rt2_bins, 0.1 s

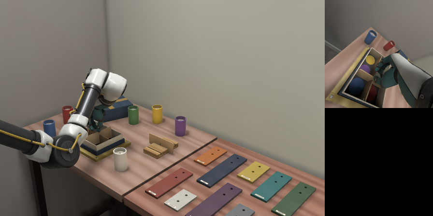R 566 -326 70, 0 0 -100, 51 86 0, 13, tips 15 33 124, 24 61 125, 6 61 125, -10 40 66, -21 39 60. Base. Camera -662 -854 758, 89 20 -42, 22 -98 0

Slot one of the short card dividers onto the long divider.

0 128 128 125 128 128 128 218 128 128 128 128 128 128 128 128 128 128 128 128 128 128 128 128 128 128
